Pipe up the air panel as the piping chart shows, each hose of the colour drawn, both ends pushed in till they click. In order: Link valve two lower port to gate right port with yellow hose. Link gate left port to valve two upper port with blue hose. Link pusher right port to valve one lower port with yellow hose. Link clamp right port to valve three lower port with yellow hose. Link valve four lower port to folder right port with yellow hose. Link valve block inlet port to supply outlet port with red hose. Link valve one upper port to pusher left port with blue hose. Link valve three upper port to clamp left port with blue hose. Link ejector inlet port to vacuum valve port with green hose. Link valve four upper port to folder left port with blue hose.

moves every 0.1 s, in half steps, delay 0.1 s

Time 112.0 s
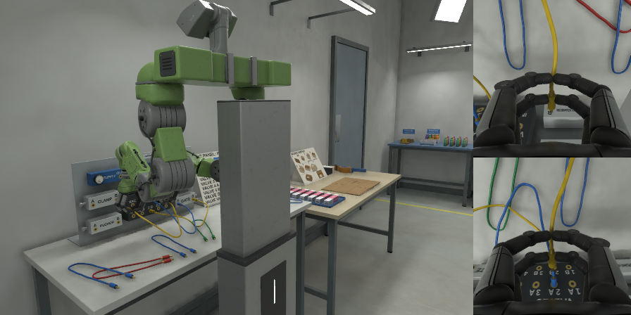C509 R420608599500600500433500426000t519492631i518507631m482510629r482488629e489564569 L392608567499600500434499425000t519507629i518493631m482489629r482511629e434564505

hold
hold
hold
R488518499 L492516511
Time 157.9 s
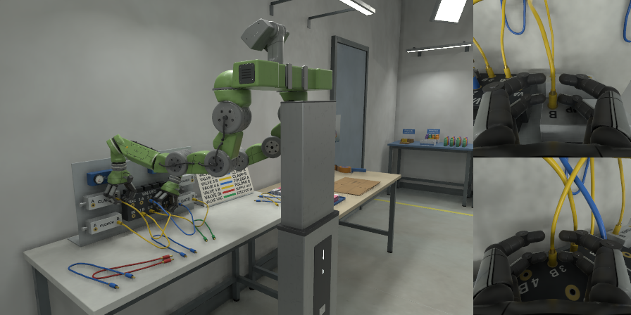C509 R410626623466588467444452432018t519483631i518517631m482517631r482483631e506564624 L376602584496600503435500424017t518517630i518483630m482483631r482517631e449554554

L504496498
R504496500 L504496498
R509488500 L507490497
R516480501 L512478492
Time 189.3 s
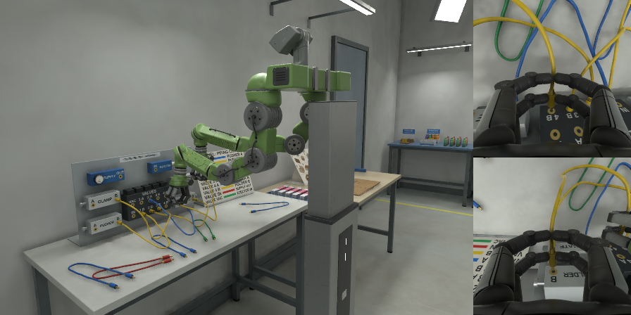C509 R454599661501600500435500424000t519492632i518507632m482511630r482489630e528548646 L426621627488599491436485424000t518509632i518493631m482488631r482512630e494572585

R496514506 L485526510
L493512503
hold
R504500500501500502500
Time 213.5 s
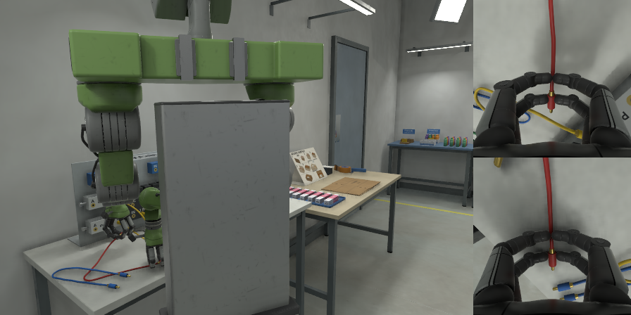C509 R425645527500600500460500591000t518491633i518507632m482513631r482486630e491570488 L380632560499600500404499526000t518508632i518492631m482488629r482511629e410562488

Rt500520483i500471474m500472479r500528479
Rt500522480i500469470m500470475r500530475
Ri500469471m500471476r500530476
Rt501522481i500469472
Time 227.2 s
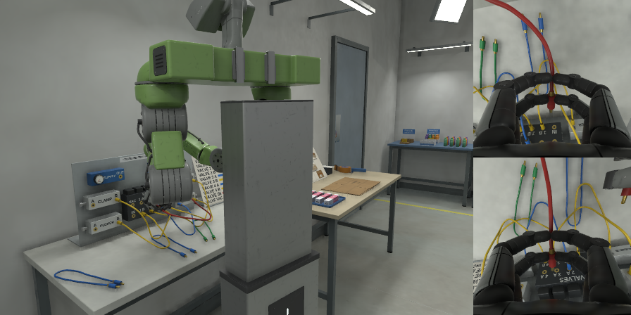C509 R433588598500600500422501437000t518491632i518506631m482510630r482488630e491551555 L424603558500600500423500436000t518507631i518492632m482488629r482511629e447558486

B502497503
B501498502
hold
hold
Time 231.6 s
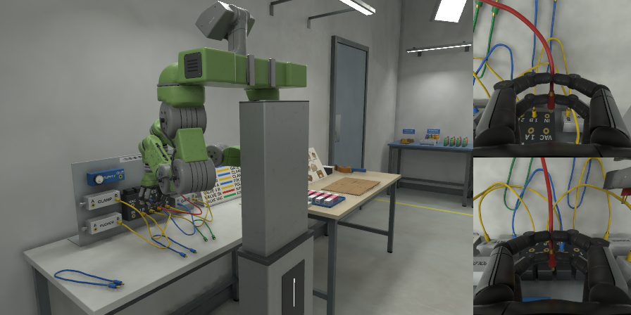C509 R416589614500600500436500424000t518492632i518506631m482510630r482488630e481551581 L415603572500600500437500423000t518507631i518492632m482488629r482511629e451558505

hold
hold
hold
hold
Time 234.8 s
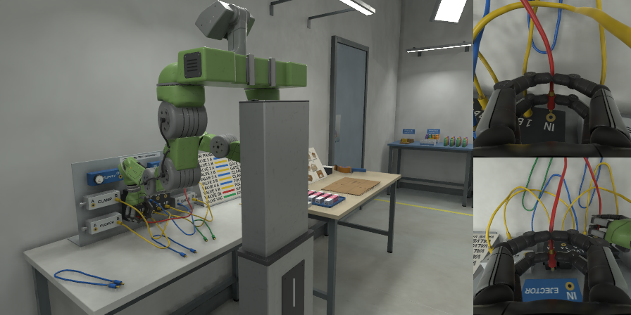C509 R427579622499600501434500425000t518492632i518506631m482510630r482488630e489542583 L394626593510599512436516425000t518507631i518492632m482488629r482511629e434564523

L500500500
R500498500
L499498498
hold
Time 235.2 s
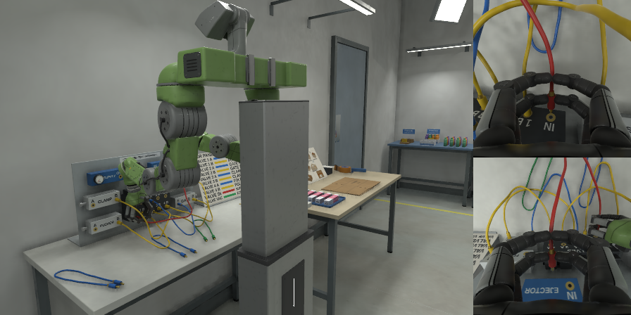C509 R426579622499600501434500425000t518492632i518506631m482510630r482488630e489542583 L393626593510599512436516425000t518507631i518492632m482488629r482511629e434564523

hold
hold
L495498504
L489498510
L487496511501500502500
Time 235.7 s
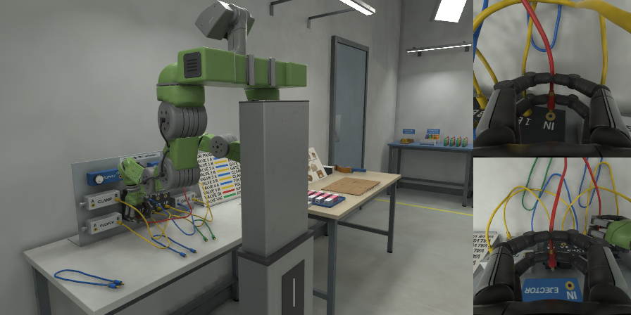C509 R426579622499600501434500425000t518492632i518506631m482510630r482488630e489542583 L392626594510599512436516425000t518507631i518492632m482488629r482511629e433564524

L488498508502500504500
L492496506504498505500
L497496504504498505500
L495494503504498505500
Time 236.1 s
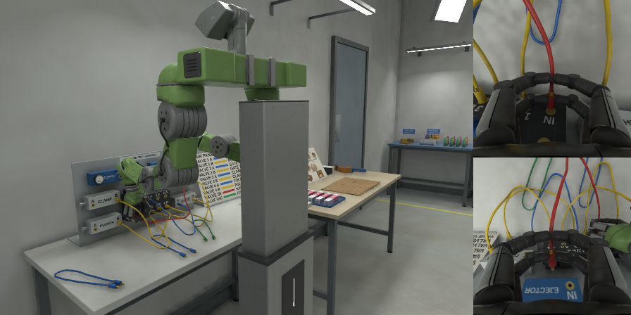C509 R426579622499600501434500425000t518492632i518506631m482510630r482488630e489542583 L390627596508599514436516425000t518507631i518492632m482488630r482511629e432563526

L492492506
R502500499 L487490511
L482488513
L479488517
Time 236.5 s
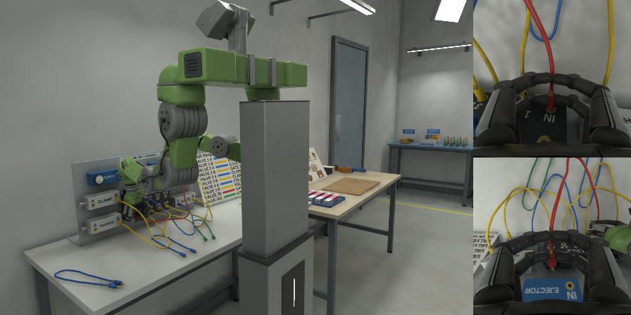C509 R427578622499600501434500425000t518492632i518506631m482510630r482488630e489542583 L389627597507599514436515425000t518507631i518492632m482488630r482511630e432563526

L476486519504500503500
L479486517
Lm500530476r500471476
hold
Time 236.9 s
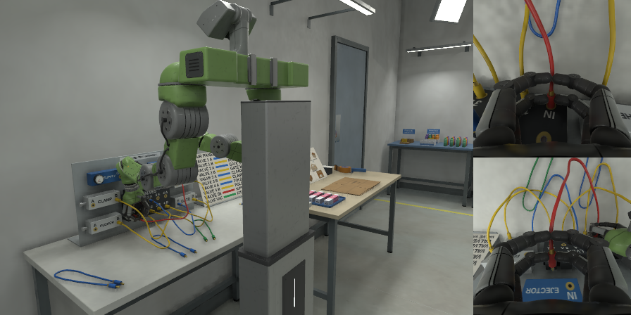C509 R427578622499600501434500425000t518492632i518506631m482510630r482488630e489542583 L388626598507599514436515425000t518507631i518492632m482488630r482511630e430561528

L486488511
L492492506
L500494500
L499496498
hold
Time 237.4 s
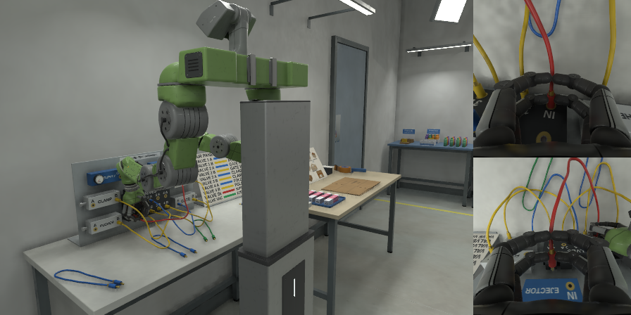C509 R427579622499600501434500425000t518492632i518506631m482510630r482488630e488542583 L388626598506599515436516425000t518507631i518492632m482488630r482510630e431562527

L500494500
hold
hold
L500496500t501479482
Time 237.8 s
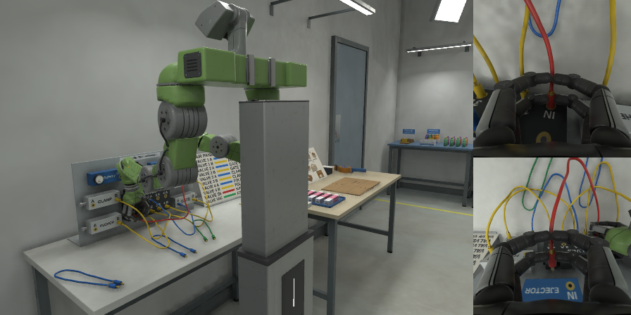C509 R426579622499600501434500425000t518492632i518506631m482510630r482488630e489542583 L388626598506599515436516425000t518507631i518492632m482488630r482510630e431562526

L500498500t501485488i500525479m500523483r500478483
Lt500498495i500508492m500509494r500492494
Lt500508500i500494498m500498500r500504500
Lt500509500i500491498m500496500r500506500
L501496497t500509502i500490500m500495501r500506501
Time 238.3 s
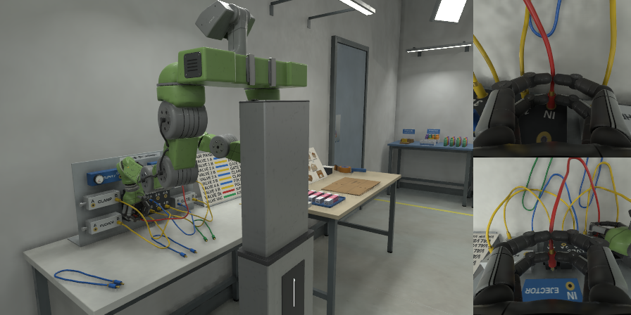C509 R427579622499600501434500425000t518492632i518506631m482510630r482488630e489542583 L388626598506599516436516425008t518513630i518489630m482487630r482513630e431562526

L505486493t500504501m500496501
L510474488498500501500i500498501m500498501r500501501
L518458491492500506500t500499500i500501500m500500501
L523446498487500511500m500501500r500499500
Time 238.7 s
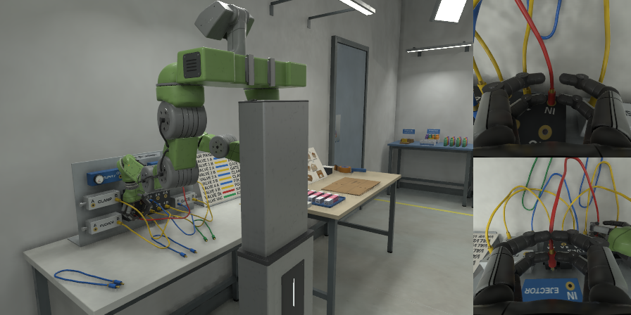C509 R426579622499600501434500425000t518492632i518506631m482510630r482488630e489542583 L389621596504599514436513424018t518517631i518483631m482483631r482517631e433562525

L521436503485500510500i500501500
L513430505485500505500
L506422504487500502500
R499498498 L500424496491500500500t500503500i500497500m500497500r500503500
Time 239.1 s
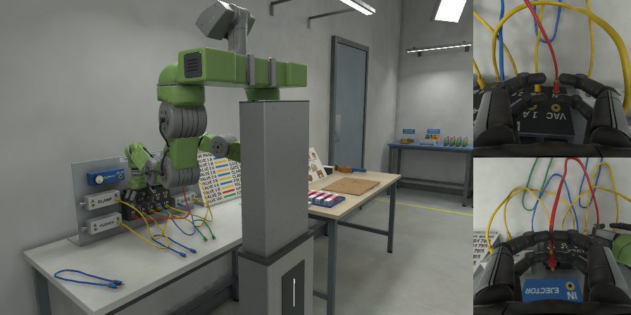C509 R427579623499600501434500425000t518491632i518506631m482510630r482488630e489542583 L392607597499600504436503424016t518516631i518484630m482484631r482516631e434554530

R493498490 L496434473493500499500t500505500i500495500m500495500r500505500
R484498477 L493448448495500498500
R462498454 L488468421
R440496436 L484482403
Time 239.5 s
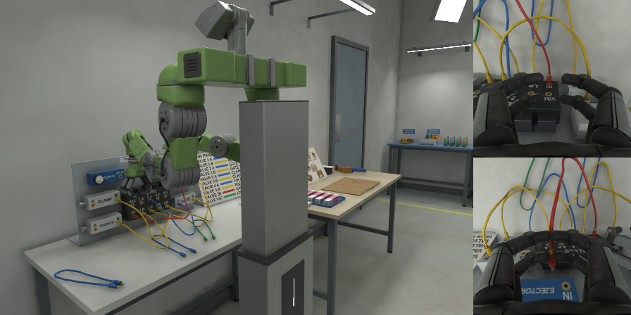C509 R424579620499600501434500425000t518491632i518506631m482510630r482488630e488542582 L391596590499600501436500424025t518521631i518479630m482480631r482520631e434549528

R428498426 L482494393
R425498423498500501500e455480480 L481500392e505508464
R424498421 L482502391e512520438
R424498421 L482506391
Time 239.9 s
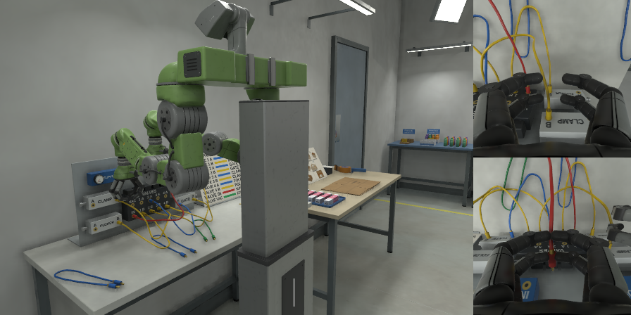C509 R409579604500600501434500425000t518491632i518506631m482510630r482488630e479539578 L387595568500600501436500424026t518521631i518479631m482479631r482521631e437552514

R426500420 L485522396497498499500
R426498425 L486532407
R432498442 L491534431
R441498462e450490489 L496528455e505512487
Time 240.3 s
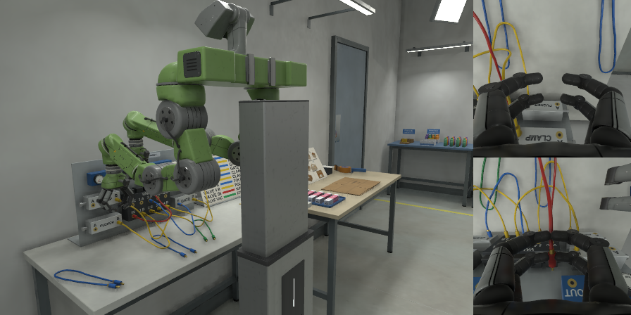C509 R391579587501600500434501425000t518491632i518506631m482510630r482488630e465533572 L384600546500600501436501423026t518521631i518479631m482479631r482521631e442559500

R459498489e474498497 L498516479e503512492
R475498508
R491496513
hold
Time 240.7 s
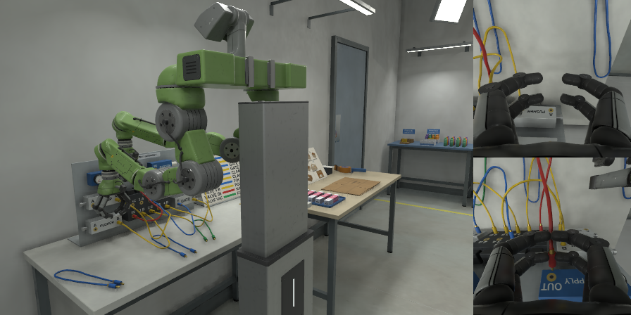C509 R384579586500600500434500425000t518491632i518506631m482510630r482488630e459531572 L383603544500600500436500423026t518521631i518479631m482479631r482521631e443560499

hold
hold
hold
hold
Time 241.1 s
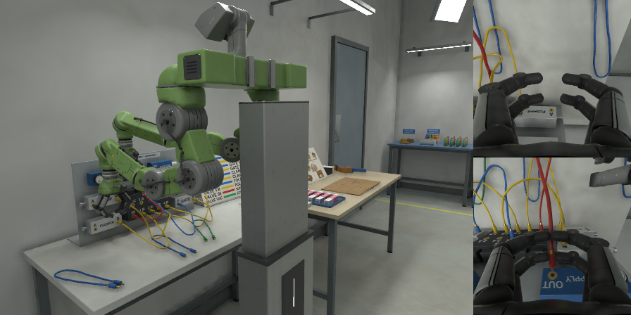C509 R384579586499600500434500425000t518491632i518506631m482510630r482488630e459531572 L383603544500600500436500423026t518521631i518479631m482479631r482521631e443560499

hold
hold
hold
hold
R499498507
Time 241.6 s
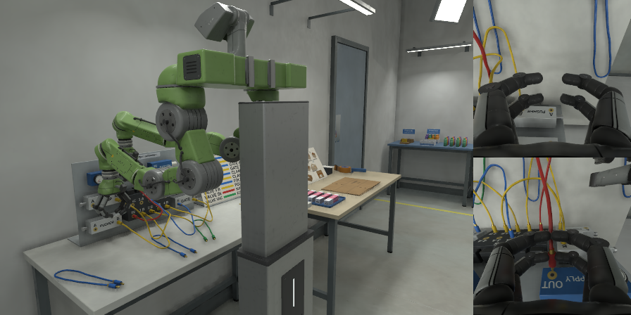C509 R384579586499600500434500425000t518491632i518506631m482510630r482488630e459531572 L383603544500600500436500423026t518521631i518479631m482479631r482521631e443560499

R493498512
R489498514501500502500
R490498512
R495498509504500505500
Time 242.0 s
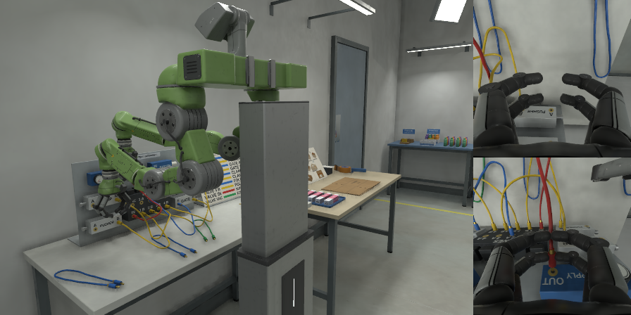C509 R382579588499600500434500425000t518491632i518506631m482510630r482488630e457530573 L383603544500600500436500423026t518521631i518479631m482479631r482521631e443560499

R500496504505500506500
R498496505m500470476
R495494509502500504500
R491492513
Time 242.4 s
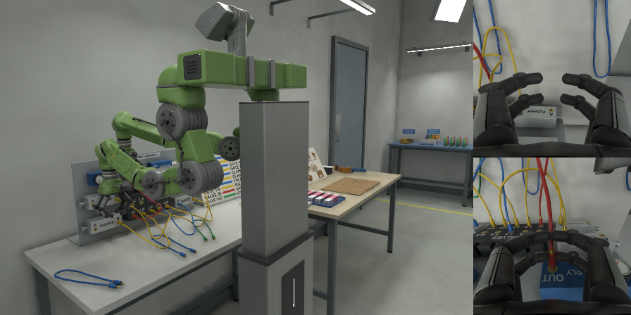C509 R381579589497600503434500425000t518491632i518506631m482510630r482488630e457532573 L383603543500600500436500423026t518521631i518479631m482479631r482521631e443560499

R487492515
R483488519
R480488523
hold
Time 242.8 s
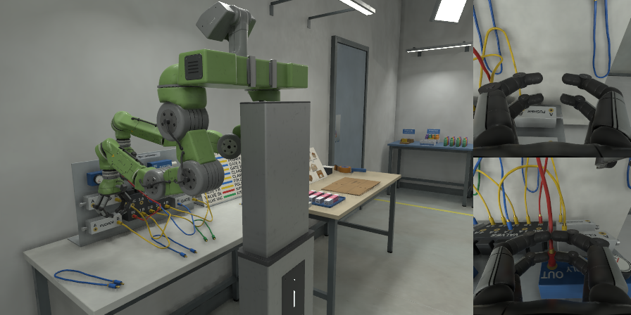C509 R379578591496600503434500425000t518491632i518506631m482510630r482488630e455530574 L384602543500600500436500423026t518521631i518479631m482479631r482521631e443560499

Rr500531475
Rm500470474 L498502505500500500500
hold
R495496509
